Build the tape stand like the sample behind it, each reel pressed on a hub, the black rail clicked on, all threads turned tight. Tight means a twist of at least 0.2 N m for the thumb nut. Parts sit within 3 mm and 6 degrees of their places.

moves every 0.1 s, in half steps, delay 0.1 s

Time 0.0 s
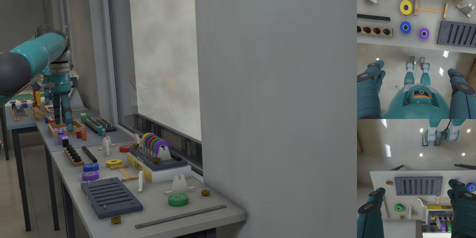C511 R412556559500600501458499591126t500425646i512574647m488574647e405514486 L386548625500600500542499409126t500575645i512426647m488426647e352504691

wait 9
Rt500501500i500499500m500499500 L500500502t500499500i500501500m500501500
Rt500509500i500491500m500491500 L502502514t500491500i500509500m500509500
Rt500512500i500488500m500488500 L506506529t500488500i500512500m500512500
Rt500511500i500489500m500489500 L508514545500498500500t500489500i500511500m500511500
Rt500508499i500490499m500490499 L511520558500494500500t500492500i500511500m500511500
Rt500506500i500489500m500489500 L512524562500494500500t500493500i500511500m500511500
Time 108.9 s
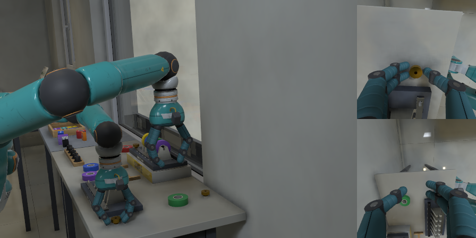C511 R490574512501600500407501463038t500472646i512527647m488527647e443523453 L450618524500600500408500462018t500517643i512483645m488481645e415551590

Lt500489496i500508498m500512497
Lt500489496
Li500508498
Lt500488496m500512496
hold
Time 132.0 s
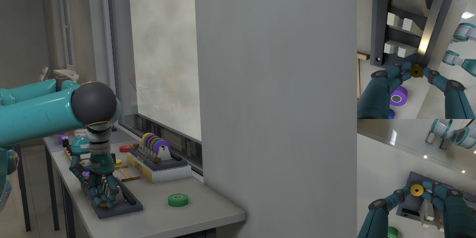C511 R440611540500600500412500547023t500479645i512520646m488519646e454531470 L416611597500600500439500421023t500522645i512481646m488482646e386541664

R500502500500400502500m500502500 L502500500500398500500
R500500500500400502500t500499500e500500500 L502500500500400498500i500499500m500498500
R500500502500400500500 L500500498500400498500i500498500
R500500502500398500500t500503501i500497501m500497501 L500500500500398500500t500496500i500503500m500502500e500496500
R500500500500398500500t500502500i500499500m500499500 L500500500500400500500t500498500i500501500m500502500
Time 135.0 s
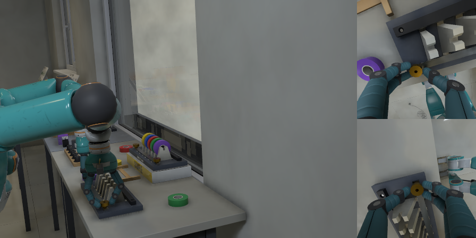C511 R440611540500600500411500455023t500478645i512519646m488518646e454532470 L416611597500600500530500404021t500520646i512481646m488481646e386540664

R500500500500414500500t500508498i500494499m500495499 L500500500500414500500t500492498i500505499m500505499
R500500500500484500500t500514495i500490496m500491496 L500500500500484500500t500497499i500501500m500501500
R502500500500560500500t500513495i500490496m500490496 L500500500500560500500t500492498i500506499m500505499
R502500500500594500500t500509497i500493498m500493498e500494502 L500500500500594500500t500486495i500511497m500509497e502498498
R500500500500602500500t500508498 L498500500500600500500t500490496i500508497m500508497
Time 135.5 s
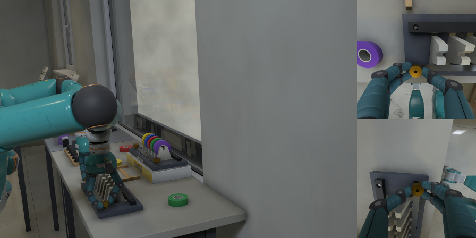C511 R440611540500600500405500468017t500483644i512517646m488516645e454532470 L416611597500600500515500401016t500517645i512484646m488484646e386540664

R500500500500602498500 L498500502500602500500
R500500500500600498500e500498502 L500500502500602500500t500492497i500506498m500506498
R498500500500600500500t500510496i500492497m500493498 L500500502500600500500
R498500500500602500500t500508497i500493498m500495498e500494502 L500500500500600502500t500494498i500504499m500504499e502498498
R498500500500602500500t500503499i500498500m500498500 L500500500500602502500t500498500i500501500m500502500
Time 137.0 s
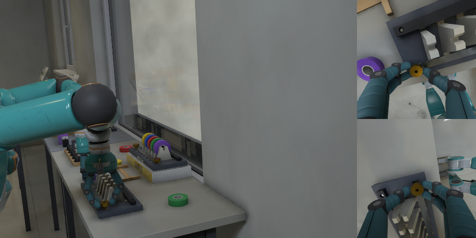C511 R440611540500600500407500464022t500480645i512520646m488519646e454532470 L416611597500600500520500402023t500521645i512480646m488481646e386540664

R500500500500412502500t500508497i500494498m500494498e500498502 L502500500500412500500t500499500i500501500m500500501e500494500
R500500500500484500500t500513495i500490496m500490497 L500500500500482500500t500497499i500503499m500503499
R500500500500560500500t500513495m500490497 L498500500500560500500t500491497i500507498m500507498
R500500500500594500500t500510496 L498500500500594500500t500492497i500506498
R500500500500600500500t500508497i500493498m500494498e500494502 L498500500500600500500t500494498i500504499m500504499e502500500
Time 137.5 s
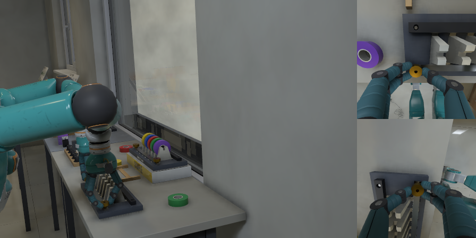C511 R440611540500600500402500478016t500483644i512517645m488516645e454532470 L416611597500600500506500400017t500518645i512484646m488484646e386540664

R500500500500600498500 L498500500500602500500t500493497i500505498m500505498
R500500500500602498500t500509497m500493498 L498500500500602500500t500491497i500506498m500506498
R498500500500602500500t500511496i500492498m500492498e500496502 L500500500500602500500e500498500
R498500500500600500500t500509497i500493498m500494498 L500500502500600502500t500493497
R498500502500600500500t500503499i500498500m500498500 L500500502500600502500t500498499i500502499m500502499
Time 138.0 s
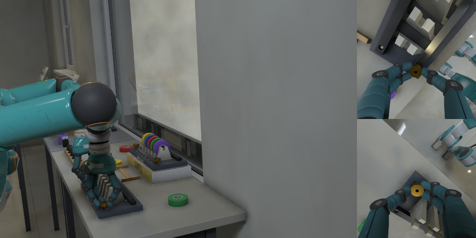C511 R440611540500600500420500560016t500482645i512516646m488515645e454531470 L416611597500600500427500431017t500518645i512484646m488484646e386540664

R500500502500588500500t500499500i500501500m500501500 L500500500500586500500t500501500i500499500m500499500
R500500502500516500500t500499500i500503500m500503500e500496502 L500500500500516500500t500502500i500497500m500497500
R500500502500440500500 L500500500500440500500t500502500e500494500
R500500500500406500500 L500500500500406500500
R500500500500400500500t500501499 L500500500500400498500
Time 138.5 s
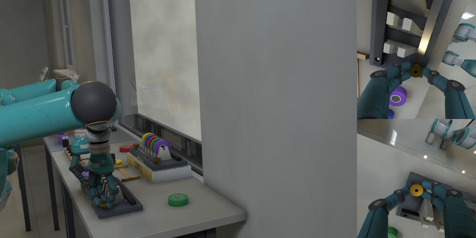C511 R440611540500600500412500547022t500479645i512519646m488518646e454531470 L416611597500600500439500421022t500521645i512481646m488481646e386540664

R500500502500398500500e500502500 L502500500500400498500e498494500
R500500502500400502500 L502500500500400500500
R500500500500400502500 L502500500500398500500i500499500m500498500
R500502500500398500500t500498501i500498501m500499501e500502498 L500502500500398500500t500498501i500502501m500503501
R500500500500398500500t500502500i500499500m500499500 L500500500500398498500t500499500i500501500m500501500
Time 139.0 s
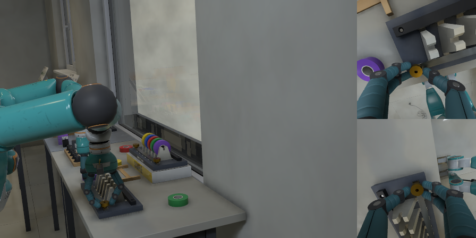C511 R440611540500600500407500463022t500479645i512519646m488518646e454532470 L416611597500600500520500402023t500521645i512481646m488480646e386540664

R500500500500406500500t500508498i500494499m500495499 L500498500500406498500t500494498i500505499m500506498e500492498
R500500500500442500500t500514495i500490496m500491497 L502500500500442500500t500487495i500510497m500511496
R500500500500480500500t500513495i500490496m500490497 Lt500487495i500510497
Rt500509497i500492498m500493498 L500500500t500488496
Ri500493498m500493498
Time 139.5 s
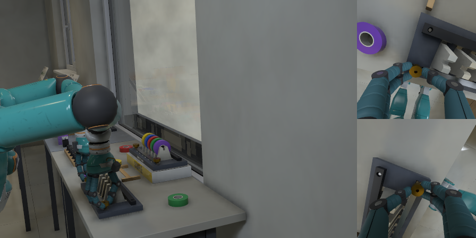C511 R440611541500600500432500426017t500482644i512517646m488516646e454533470 L417611597500600500561500421016t500518644i512483646m488485645e386540664

R502500500500508500500 L500500500500508500500
R502500500500542500500 L500498500500542500500
R500500500500580500500e499496504 L500498500500580500500
R500500500500598498500 L500498500500598500500t500491497i500507498m500506499
R500500500500600498500e500496502 L500500502500600500500m500506498
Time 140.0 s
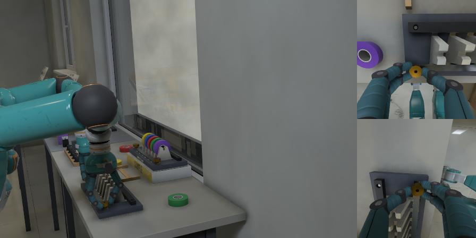C511 R440611541500600500405500469017t500483644i512517646m488516646e454532470 L416611597500600500515500401016t500518645i512484646m488484646e386540664

R500500500500600500500 L500500502500600500500
R500500500500600500500e498492498 L500500500500600502500
R498500500500602500500t500510497i500492498 L500500500500602502500e500500502
R498500500500602500500t500508497i500494498m500495498 L500498502500602500500t500493497i500505498m500505498
R498500500500602500500t500503499i500498500m500498500 L500500502500602500500t500498499i500502499m500502499
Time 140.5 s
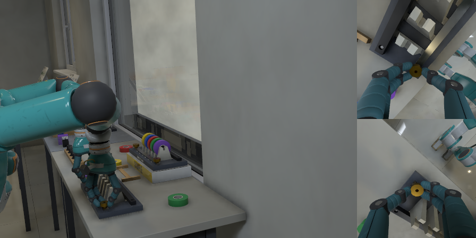C511 R440611540500600500426500567017t500482645i512516646m488515646e454531470 L416611597500600500421500439017t500518645i512484646m488485646e386540664

R498500502500586500500t500500499i500501500m500501500 L500500502500586500500t500501500i500499500m500499500
R500500502500516500500t500498500i500503500m500503500 L500500500500516500500t500502500i500498500m500498500e500496500
R500500500500440500500i500503500m500503500 L500500500500440500500t500502500i500497500m500497500
R500500500500406500500 L500500500500406500500
R500500502500400500500e500498500 L500500500500400500500e500496498
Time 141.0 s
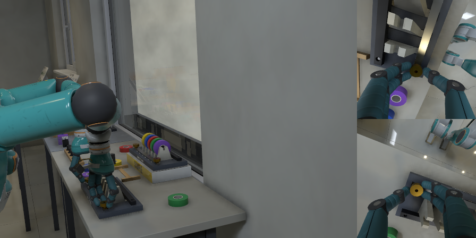C511 R440611540500600500417500555023t500479645i512519646m488518646e454532470 L416611597500600500431500427023t500521645i512481646m488482646e385541664

R500500502500400500500i500501500 L502500498500400500500
R500500500500400500500 L502500498500400500500m500499500
R500500500500400502500 L500500500500400500500i500499500m500498500
R500500500500400502500t500499501i500497501m500498501e500498502 L500500500500398498500t500497501i500503501m500502501e500494500
R500500502500398500500t500503500i500498500m500499500 L500500500500398498500t500498500i500501500m500500501
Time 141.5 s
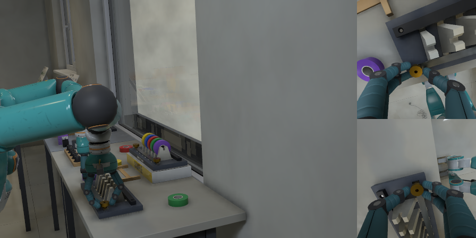C511 R440611541500600500407500464023t500479645i512520646m488518646e454532470 L416611597500600500520500402023t500521645i512480646m488480646e386540664

R500500500500412500500t500509497i500494498m500494498 L500500500500414500500t500493498i500505499m500505499
R502500500500484500500t500514494i500490496m500491496 L500500500500484500500t500498500i500501500m500501500
R502500500500562500500t500512495m500492497e500496500 L500500500500560500500t500493498i500505499m500505499e500496502
R500500500500594498500t500508497i500493498m500493498 L500500500500594500500t500488496i500509497m500507498
R500500498500600498500t500508498i500492498 L500500502500602500500t500489496
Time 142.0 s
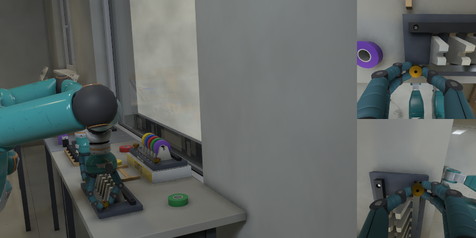C511 R440611541500600500405500469017t500483644i512517646m488516645e454532470 L416611597500600500515500401017t500518645i512484646m488483646e386540664

R500500498500602500500e498492500 L500500502500602500500i500507498m500507498
R500500500500602500500t500509497i500493498 L500500502500600500500
R500500500500602500500 L500500502500602500500m500507498e500498498
R498500500500600500500t500507498i500495499m500495499 L500500502502602500500t500492497i500505498m500505498
R498500500500600498500t500502499i500498499m500499499 L500500502500600500500t500497499i500502499m500502499
